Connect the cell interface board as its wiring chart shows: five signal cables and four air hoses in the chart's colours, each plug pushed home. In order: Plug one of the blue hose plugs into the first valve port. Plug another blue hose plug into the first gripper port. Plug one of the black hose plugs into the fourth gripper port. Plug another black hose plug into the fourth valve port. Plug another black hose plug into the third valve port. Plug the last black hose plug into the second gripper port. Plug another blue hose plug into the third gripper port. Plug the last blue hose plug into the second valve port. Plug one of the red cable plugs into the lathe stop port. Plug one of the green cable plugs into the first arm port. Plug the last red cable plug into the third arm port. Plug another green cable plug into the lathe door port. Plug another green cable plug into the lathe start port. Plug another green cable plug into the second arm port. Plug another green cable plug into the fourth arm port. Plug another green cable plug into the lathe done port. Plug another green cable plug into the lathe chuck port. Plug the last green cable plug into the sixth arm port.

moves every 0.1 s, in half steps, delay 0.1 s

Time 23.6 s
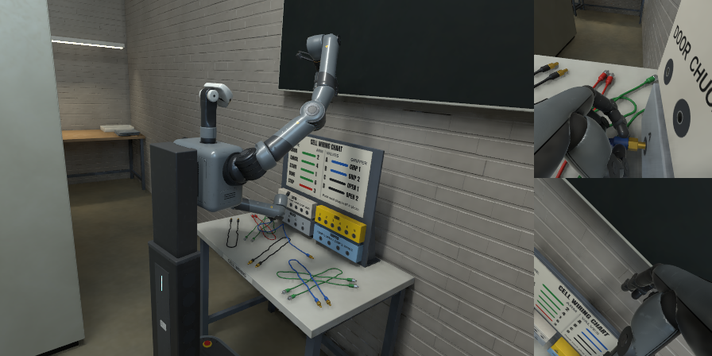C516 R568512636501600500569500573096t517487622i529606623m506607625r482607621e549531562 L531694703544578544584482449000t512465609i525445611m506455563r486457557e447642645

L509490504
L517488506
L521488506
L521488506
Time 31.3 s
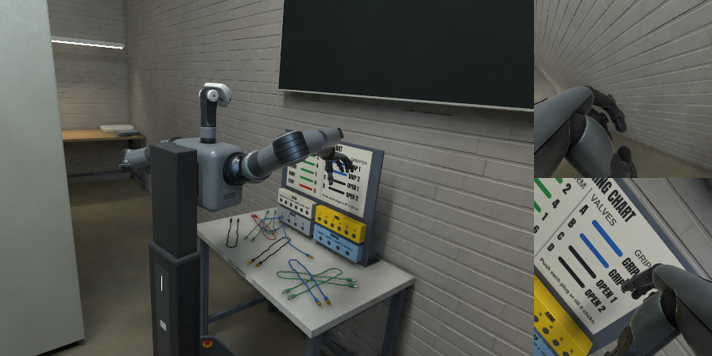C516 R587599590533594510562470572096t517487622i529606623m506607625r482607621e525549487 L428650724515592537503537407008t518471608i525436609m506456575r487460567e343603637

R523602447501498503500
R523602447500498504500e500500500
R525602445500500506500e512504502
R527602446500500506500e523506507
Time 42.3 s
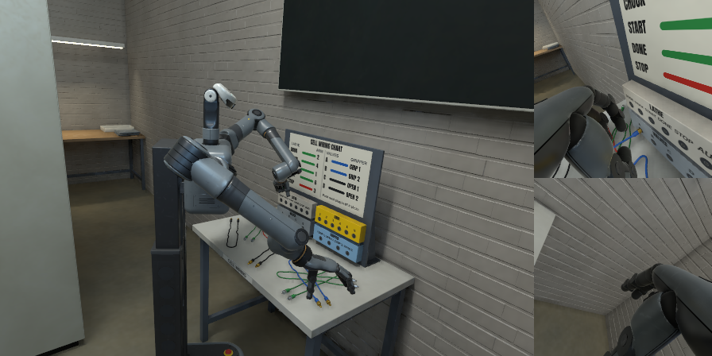C516 R558649462526596492596475515096t517487622i529606623m506607625r482607621e458552449 L538642658536590523532511406010t517472608i526435609m506456575r487460567e491550680

L501550430509544493500
L505554427509548493500t500501500
L508554430507548494500
L514554437503548497500
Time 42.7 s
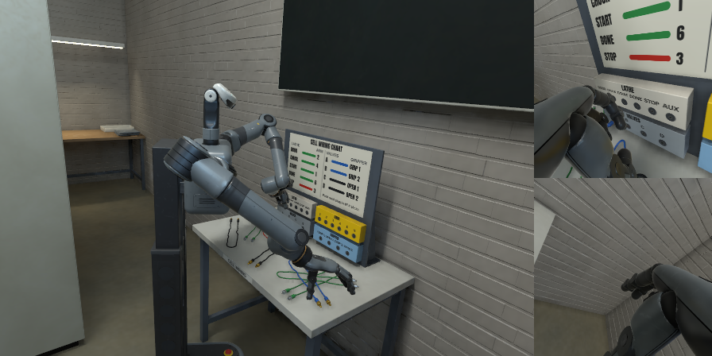C516 R558649462526596492596475515096t517487622i529606623m506607625r482607621e458552449 L539653643547587515500517401013t517474608i526433609m506456575r487460567e505555671

L522552444501550503500
L530552449499550508500
L541552456498548512500e518506477
L550550466494546515500e508496486
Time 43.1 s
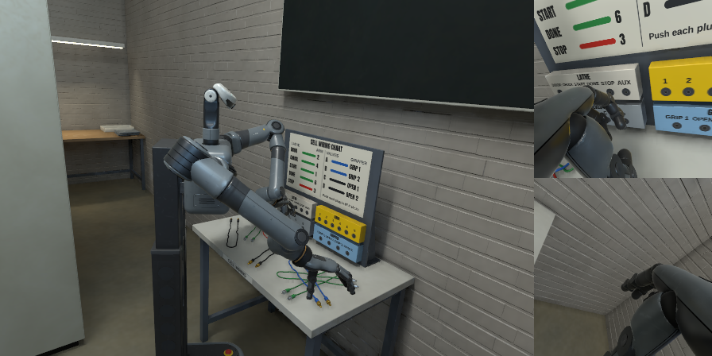C516 R558649462526596492596475515096t517487622i529606623m506607625r482607621e458552449 L544665630547588498464517408013t517474608i526433609m506456575r487460567e515561662

L556546470493544519500e498494499
L559546475493544523500e497494501
L558550477493542523500e503500497
L555556480492538521500e511512489
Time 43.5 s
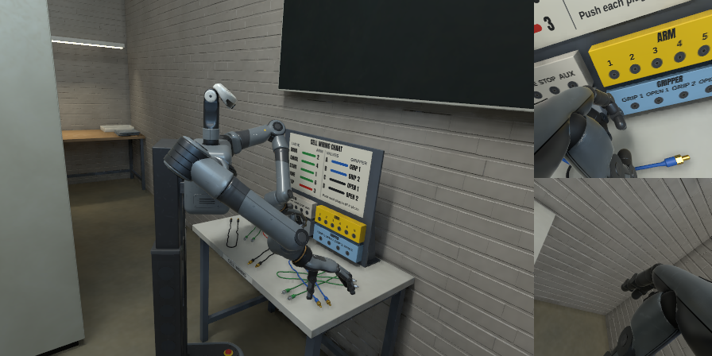C516 R558649462526596492596475515096t517487622i529606623m506607625r482607621e458552449 L556676622530594481434506425013t517474608i526433609m506456575r487460567e516561660

L547564484494532517500
L527560491496518509500
L509550499499506504500
L501528503
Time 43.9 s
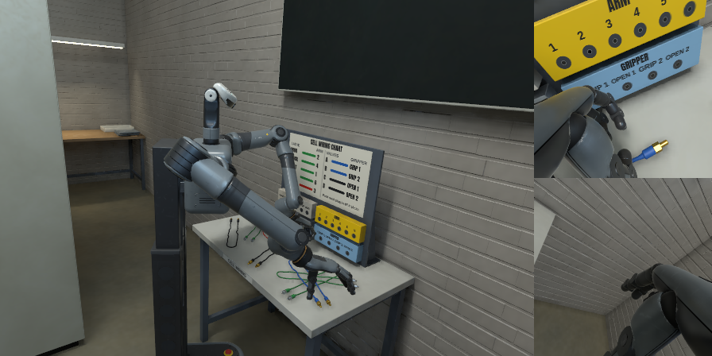C516 R559650462526596492596475515096t517487622i529606623m506607625r482607621e458552448 L563689619516595473421496439013t517474608i526433609m506456575r487460567e520567657

hold
hold
hold
L510522485500496500500
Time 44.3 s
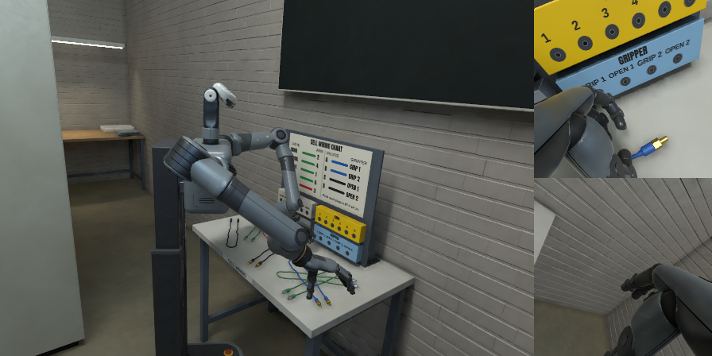C516 R558649462526596492596475515096t517487622i529606623m506607625r482607621e458552448 L563692619516595473421496439013t517474608i526433609m506456575r487460567e520570657

L520544471500492500500
L517550472500494500500
L511544483500496500500
L504536491
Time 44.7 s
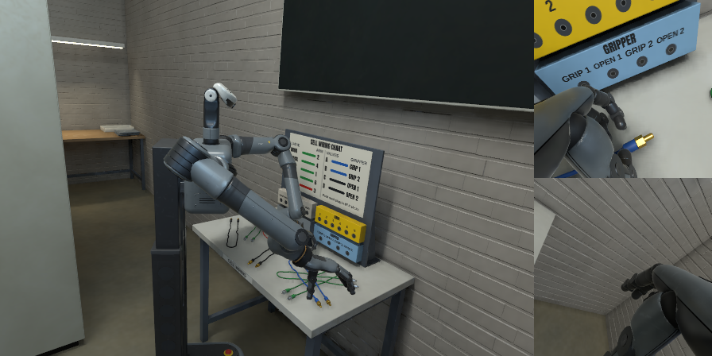C516 R559649462526596492596475515096t517487622i529606623m506607625r482607621e458552448 L567700614517595474423496436013t517474608i526433609m506456575r487460567e523578652

L499530497
L500518500
hold
hold
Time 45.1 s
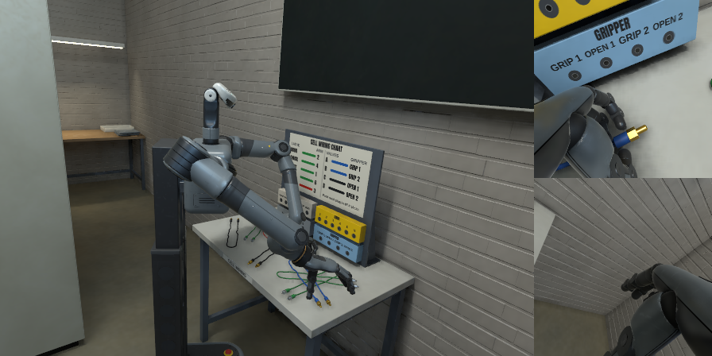C516 R558649462526596492596475515096t517487622i529606623m506607625r482607621e458552448 L567705613517595474424496435013t517474607i526433609m506456575r487460567e524584650

hold
L499500502t500495500i499505500
hold
Li499505500
Li499505500
L499498502i499505500
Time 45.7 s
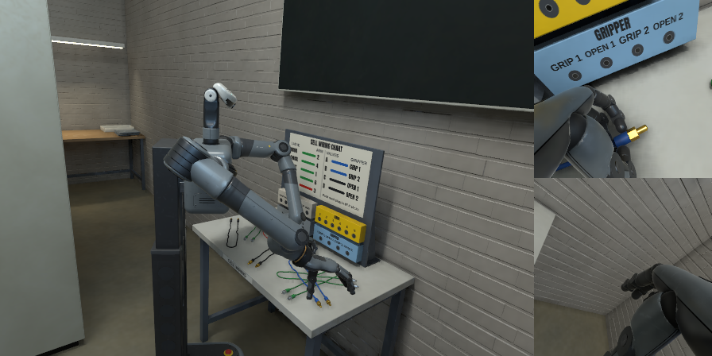C516 R558649462526596492596475515096t517487622i529606623m506607625r482607621e458552448 L567705613517595474424496435007t517470607i525438609m506456575r487460567e524584650

Lt500499501i499505500
Lt500502500
Lt501495497i500506496m500500499r500500498
Lt502487494i499511492m500500497r500500497
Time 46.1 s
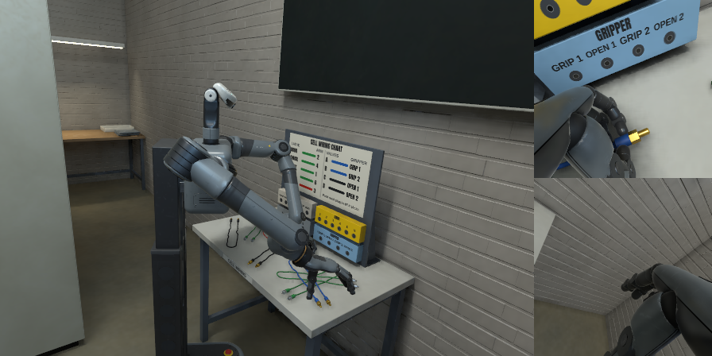C516 R558649462526596492596475515096t517487622i529606623m506607625r482607621e458552448 L567705614517595474424496435004t517470608i525443610m506456575r487460567e524583650

Lt503481491i499515489r500500497
Li499514491m500500497r500500497
Lt503486494i499513493m500500497r500500497
Lt502491497i499509496m500500497r500500497
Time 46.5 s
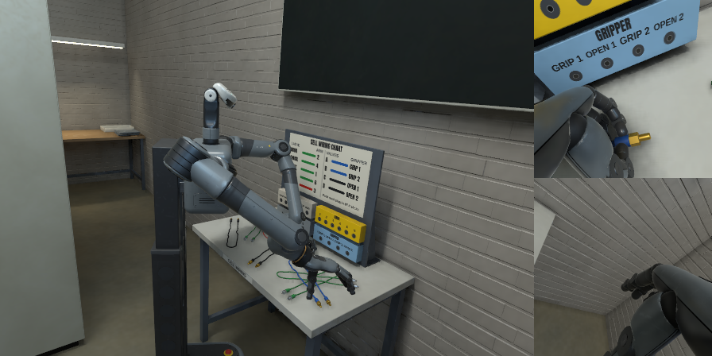C516 R558649462526596492596475515096t517487622i529606623m506607625r482607621e458552448 L567705614517595474424496435000t517467606i525445608m506456572r487460563e524583650

Lt502492497i499508496m500500497r500500497
Lt502490495i499510494m500500497r500500497
Lt503488494i499511493m500500497
Lt503486494i499513492m500500497r500499498
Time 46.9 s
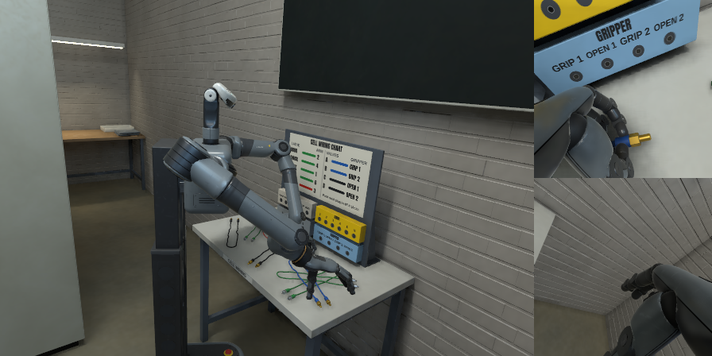C516 R558649462526596492596475515096t517487622i529606623m506607625r482607621e458552448 L567705614517595474424496435000t516467607i525445608m506456568r487460559e524583650

Lt504484492i499515490m500500497
L500500500t504482491i499516489m500499498
L500486500m500499498r500499499
L501470498t504484492i499515490
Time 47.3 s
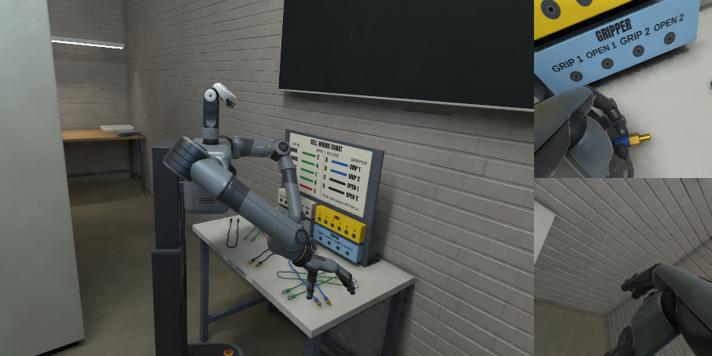C516 R558649462526596492596475515096t517487622i529606623m506607625r482607621e458552448 L567705614517595474424496435000t516467607i525445609m506456564r487459558e524583650

L498452495500496500500t503489495i499511493r500499498
L490440488498488499500t502493497i499507496m500500499e497454501
L478440472497474497500t502492496i499508495r500499499
L468448455498460495500t503490495i499510493
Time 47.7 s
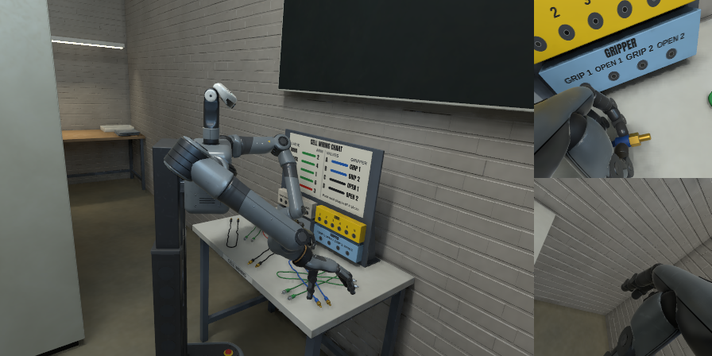C516 R558649462526596492596475515096t517487622i529606623m506607625r482607621e458552449 L566695612518595474427496432000t516467607i525445609m506455563r486457556e523575651

L461456446498452495500t503488494i499512492m500500501r500500501
L458462443498450495500t503486493i499513491
L459466446496448494500t504484492i499515490
L462470453496448494500t504483491i499517488
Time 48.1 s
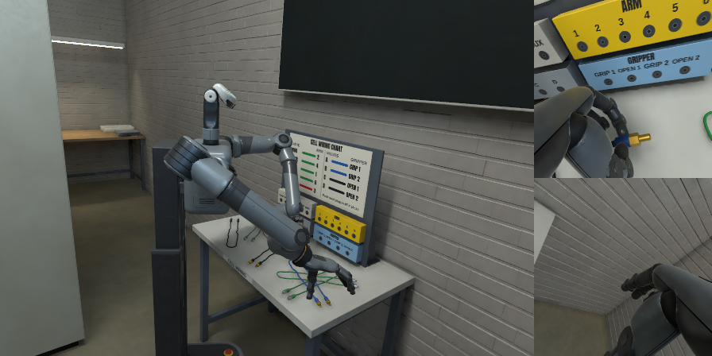C516 R558649462526596492596475514096t517487622i529606623m506607625r482607621e458552449 L558685602530593480453496412000t516467607i525445609m506455563r486457556e525575646

L472474468498448495500
L480476479498448495500
L489482496498448493500
L498486512500448494500
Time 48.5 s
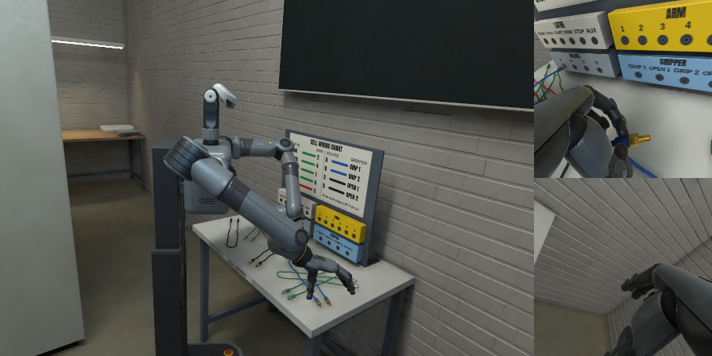C516 R558649462526596492596475515096t517487622i529606623m506607625r482607621e458552449 L552679595539591491490495401000t516466607i525445609m506455563r486457556e527580639

L508490529500450494500t505484492i499515489
L516494543500450494500t504489495i499511493m500500499r500500499
L522498555500450494500t504493497i500507495r500499499
L528500562501448492500
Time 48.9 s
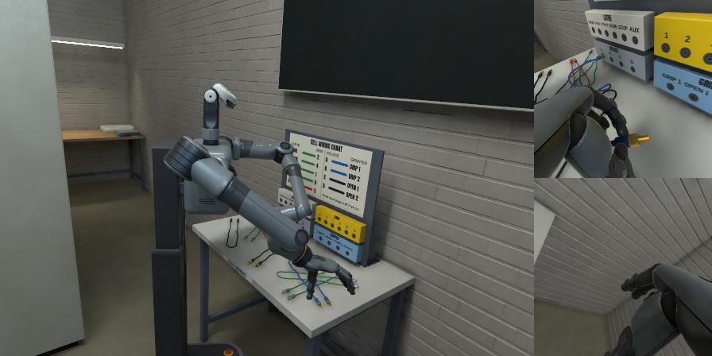C516 R558649462526596492596475515096t517487622i529606623m506607625r482607621e458552449 L553676601544589508528494404000t516466607i525445609m506455563r486457556e527584640

L532500566503448493500
L532504568502450494500r500501501
L533514564502456494500
L535526560502462494500
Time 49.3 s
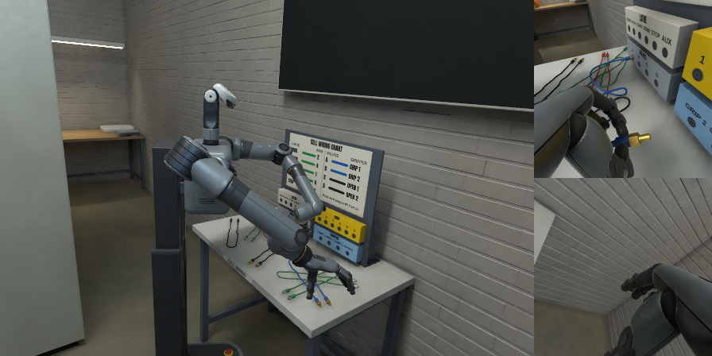C516 R558649462526596492596475515096t517487622i529606623m506607625r482607621e458552449 L560676616542587526562493422000t517467607i525444609m506455563r486457556e525587646

L535538548500474496500
L531550536499486497500
L527554525t503491496i499509494m500500501
L526554521501500498500t503489495i499511493
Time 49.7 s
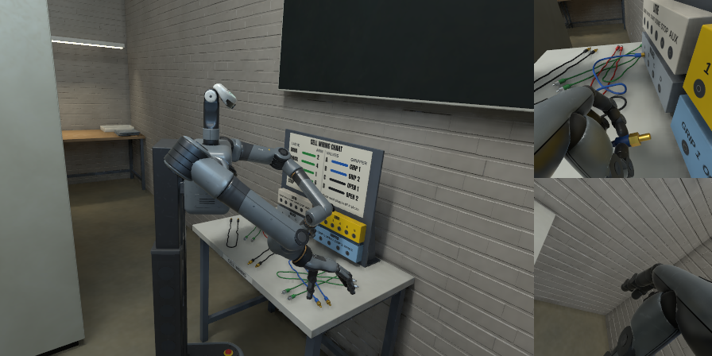C516 R558649462526596492596475515096t517487622i529606623m506607625r482607621e458552449 L567685627538586535577491437000t517467607i525444609m506455563r486457556e524593646

L522546515t503487494i499513492
L515536510t504485492i499514490
L509518505t504483491i499516489
L501506503t504484492i499515489
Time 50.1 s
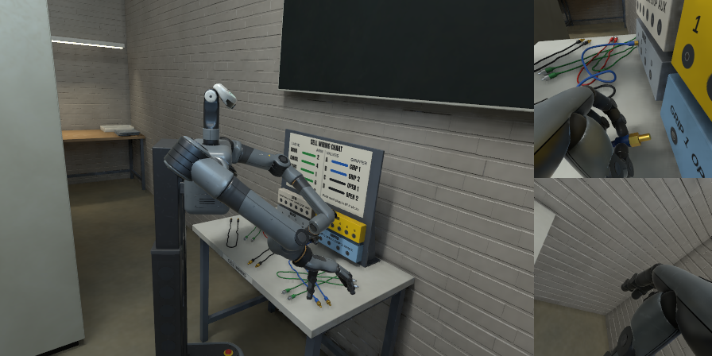C516 R558649462526596492596475515096t517487622i529606623m506607625r482607621e458552449 L572695631538586535577491437000t516467607i525445609m506455563r486457556e524600641

Lt504486493i499514491
Lt503491496i499510494m500500499r500499499
L501500503t503493497i499508495
L511504511500498500500
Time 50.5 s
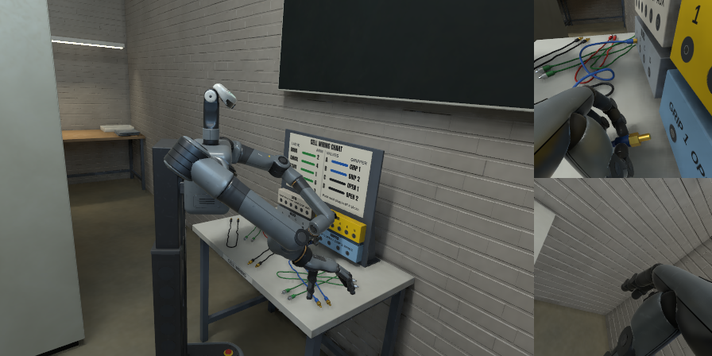C516 R558649462526596492596475515096t517487622i529606623m506607625r482607621e458552449 L572696631538586535577491437000t516467607i525445609m506455563r486457556e524601641

L519508518501496498500
L521508519499496497500
L519504518499496497500
L518502515
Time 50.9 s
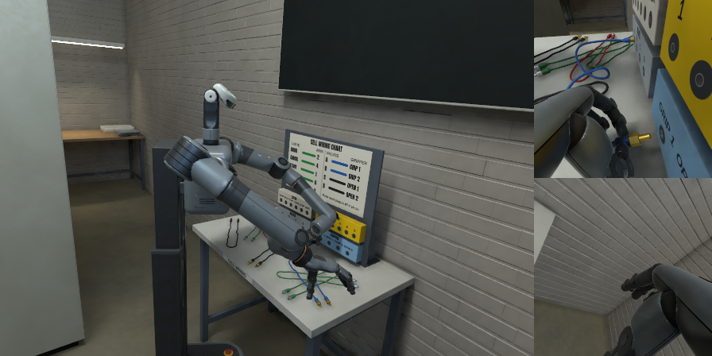C516 R558649462526596492596475515096t517487622i529606623m506607625r482607621e458552449 L576697634538585536579490439001t517467607i525445609m506455563r486456556e524602640

L515498512501498498500
L509494505502496494500
L505492504502492490500t503492496m500500501r500501501
L505488504501492487500t503490495i499510493
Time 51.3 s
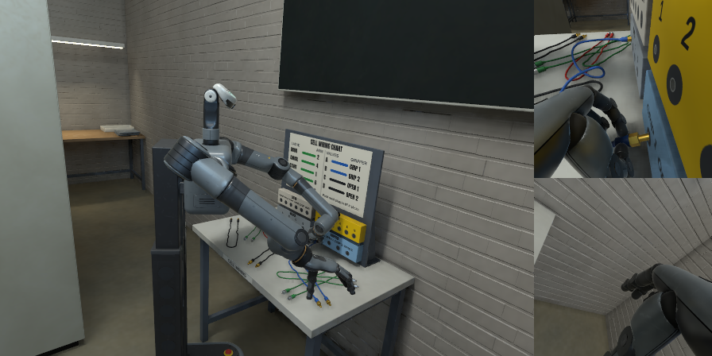C516 R558649462526596492596475515096t517487622i529606623m506607625r482607621e458552449 L578697636539584537580489441001t516467607i525444609m506455563r486456556e524603639

L505486504501492487500t504488494i499512492
L505484504501490487500t504484493i499516490
L503484503501490487500t505482492i499517489
L503486503t506480490i499519487
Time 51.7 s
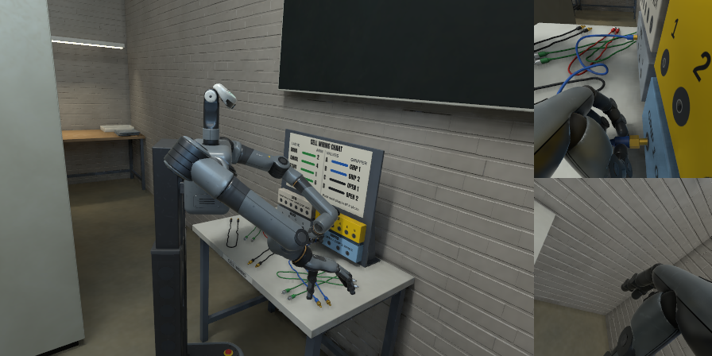C516 R558649462526596492596475515096t517487622i529606623m506607625r482607621e458552449 L579695636544581540582482446000t515467607i525445609m506455563r486457556e524601641

L503490503501498496500t506480489i498520486
Lt507479488
Li498521485
hold
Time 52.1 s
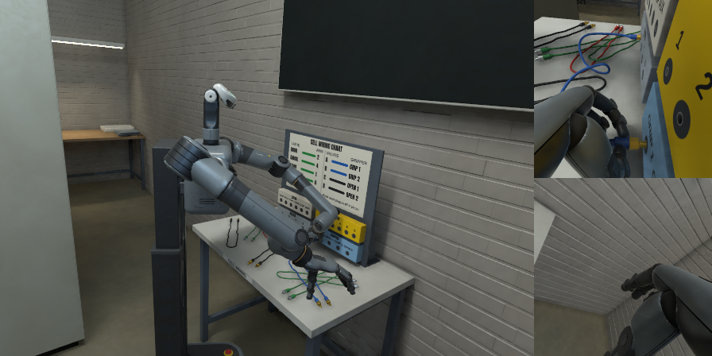C516 R558649462526596492596475515096t517487622i529606623m506607625r482607621e458552449 L579694636545580541583480448000t513466608i525445610m506455563r486457557e524601642

L509492505
L513492509
L517492511
L520492510t508478487i498522483
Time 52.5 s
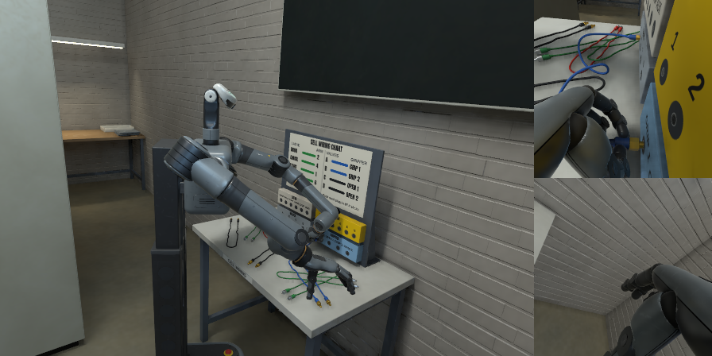C516 R558649462526596492596475515096t517487622i529606623m506607625r482607621e458552449 L580694637545580541583480448000t513466608i525446611m506455563r486457557e524601642

L520494510
L521494508
hold
hold
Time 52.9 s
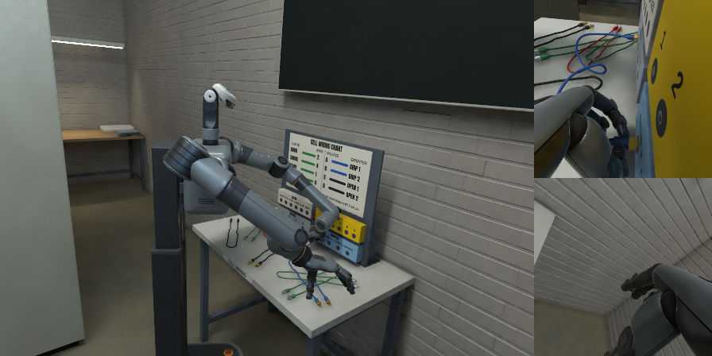C516 R558649462526596492596475515096t517487622i529606623m506607625r482607621e458552449 L581693638544580541583480449000t512464608i525445611m506455563r486457557e524601641

L509496504
L503498503
L498498499
L494498498
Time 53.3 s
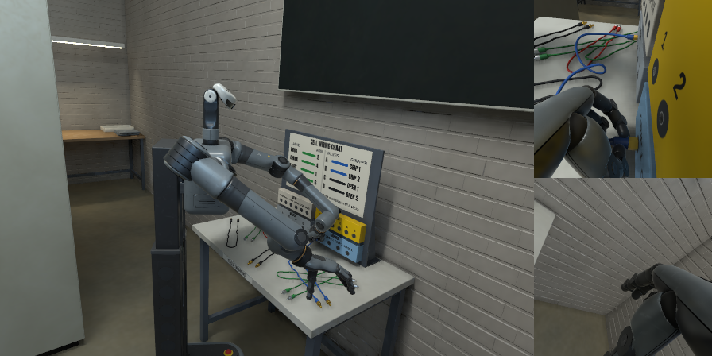C516 R558649462526596492596475515096t517487622i529606623m506607625r482607621e458552449 L581693638545579541583480448000t512465608i525445612m506455563r486457557e524601641

L494498498
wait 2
Lt508480488i498520485m500500501
Lt507490494i500509492m500501505r500501504
Lt505502499i501495497m500502508r500503507
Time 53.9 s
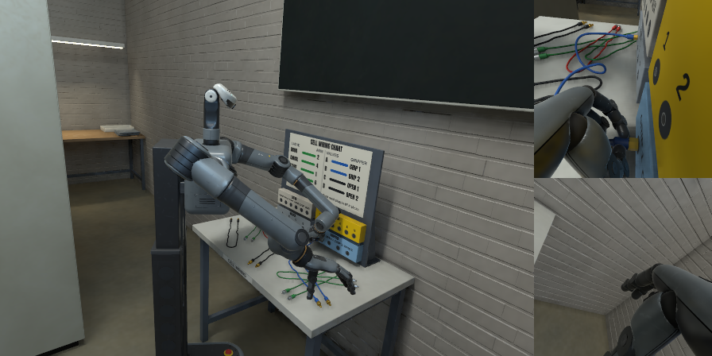C516 R559649462526596492596475515096t517487622i529606623m506607625r482607621e458552449 L581693638545579541583479448000t512465609i524446612m506455564r486457557e524601642

Lt504506500i501490498m500500506r500501506
Lt505506500i501491498m500500506r500500507
L496500499t503504499m500500504r500500507
Lt501501499i500499499m500500503r500500506
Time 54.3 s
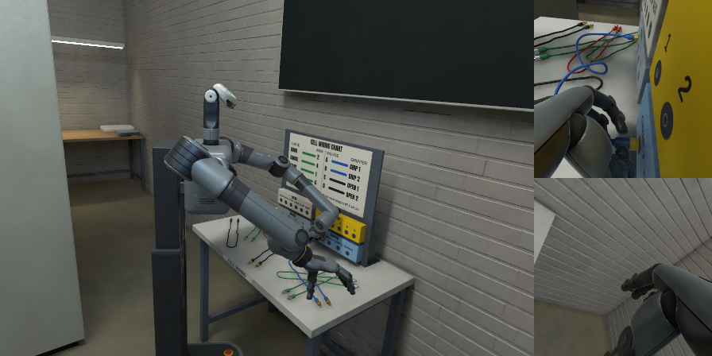C516 R558649462526596492596475515096t517487622i529606623m506607625r482607621e458552449 L580693638545579541583479448006t516470608i525437609m506456572r487459564e524601642

Lr500500504
Li500501500
Lr500499501
L500498500r500499500
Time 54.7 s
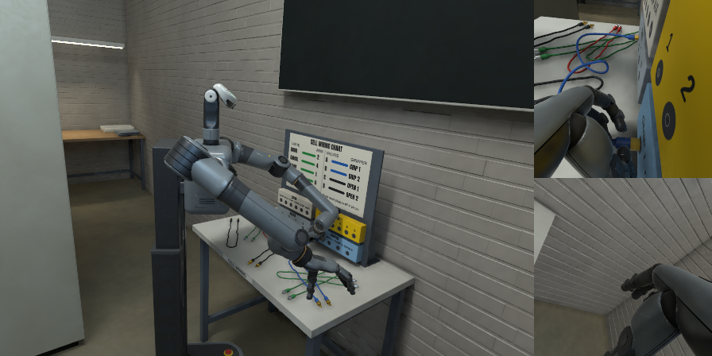C516 R558649462526596492596475515096t517487622i529606623m506607625r482607621e458552449 L580693638545579541583479448008t517471607i525436608m506456575r487460570e524601642

L500496500r500499499
L496490499
L493480497r500500499
L485466490r500500499
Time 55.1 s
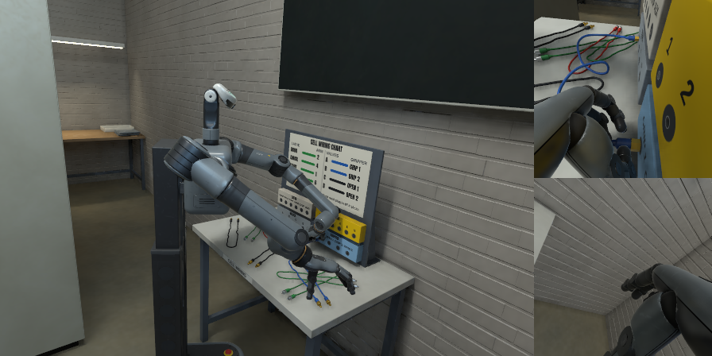C516 R558649462526596492596475515096t517487622i529606623m506607625r482607621e458552449 L580692637545579541583479448008t517471607i525437609m506456575r487459569e524600642

L472454478r500500498
L457448466
L440452455
L437458452
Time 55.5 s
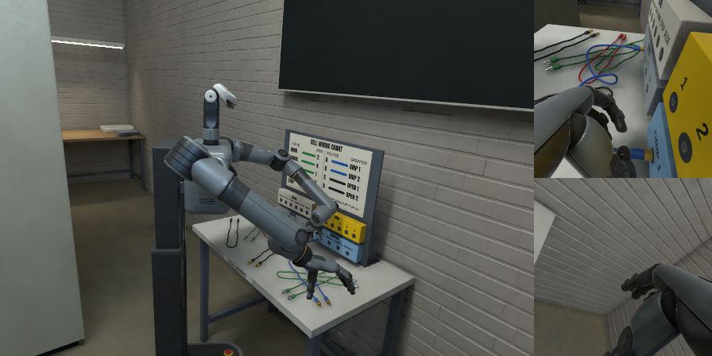C516 R558649462526596492596475515096t517487622i529606623m506607625r482607621e458552449 L574683633546579541583479448008t517471607i525437608m506456575r487459567e524593647

L447466458
L465478474
L483492487
hold
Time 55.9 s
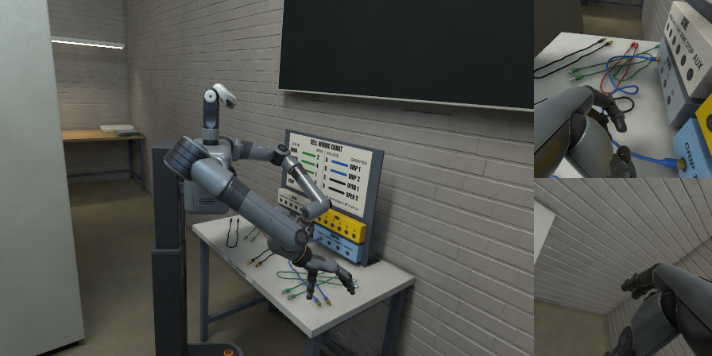C516 R558649462526596492596475515096t517487622i529606623m506607625r482607621e458552449 L563676624546579541583479448008t517471607i525437608m506456575r487459567e524588649

hold
hold
L488484519501494496500
L475466542503488493500
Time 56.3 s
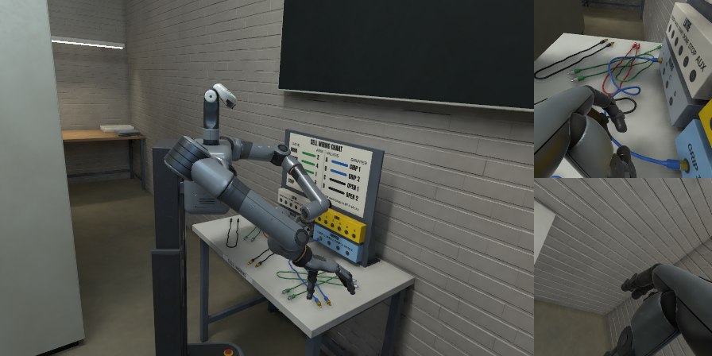C516 R558649462526596492596475515096t517487622i529606623m506607625r482607621e458552449 L562676624545579541583479448008t517471607i525437608m506456575r487459567e524588649

L465450564502484488500
L458442576503480486500
L454438581504476484500
L452440580503476486500
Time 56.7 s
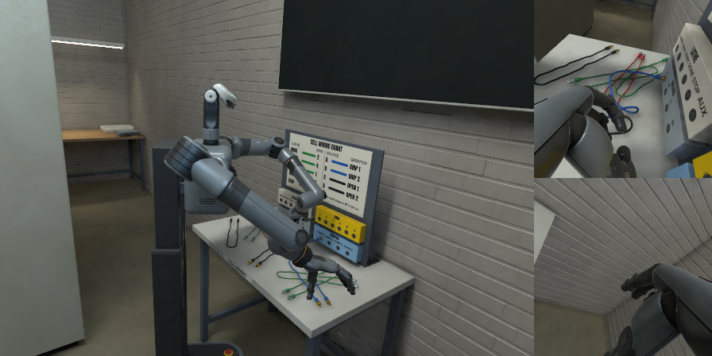C516 R558649462526596492596475515096t517487622i529606623m506607625r482607621e458552449 L555666636547574548586473457008t517471607i525437608m506456575r487459567e518580662

L448446581499476491500
L442452583495474496500e421452571
L437462585490472503500
L433472586484472507500
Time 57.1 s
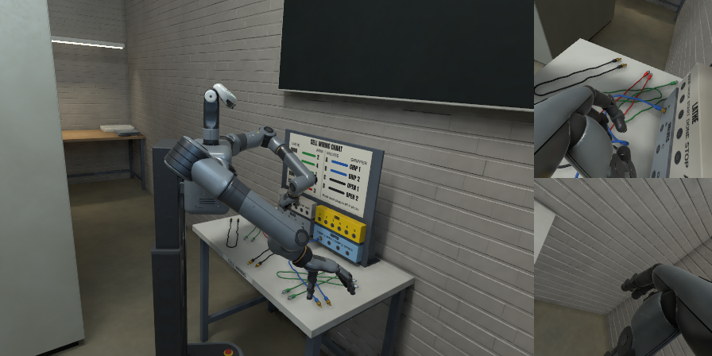C516 R558650462526596493596475515096t517487622i529606623m506607625r482607621e458552449 L544654654543571555590466474008t517471607i525437608m506456575r487459567e503570678

L428484586479472511500
L429490584478472513500
L439494571480476514500
L452496552483482511500
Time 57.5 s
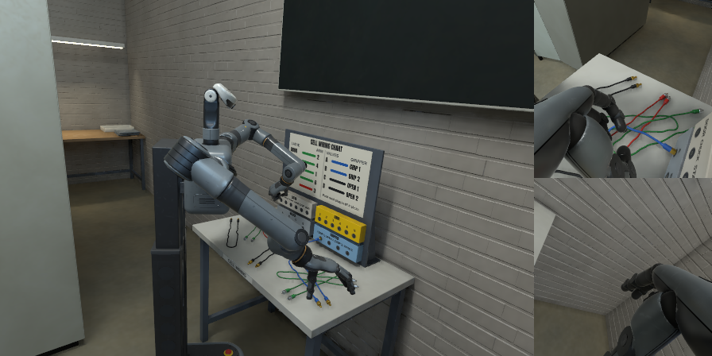C516 R558649462526596492596475515096t517487622i529606623m506607625r482607621e458552449 L528649673527581551595470498008t517471607i525437608m506456575r487459567e481565690

L474498529
hold
hold
L503498499499500502500
